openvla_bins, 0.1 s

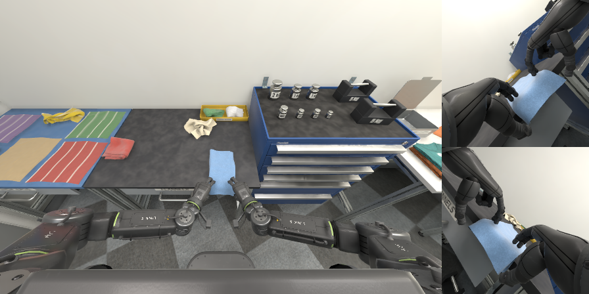R 56 192 669, -20 17 97, -33 -94 10, 57, tips 12 4 105, 20 74 105, 5 74 106, -8 33 55, -18 33 50. L -49 193 670, 19 17 97, -31 94 -11, 57, tips 13 -4 105, 20 -74 105, 5 -74 106, -8 -34 55, -18 -33 50. Base. Head 0 50. Camera 1447, 0 -64 -77

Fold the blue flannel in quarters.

127 130 130 140 124 131 181 128 128 128 128 128 128 128 128 128 128 128 128 128 128 128 128 130 129 140 130 126 179 128 128 128 128 128 128 128 128 128 128 128 128 128 128 128 128 128 128 128 128
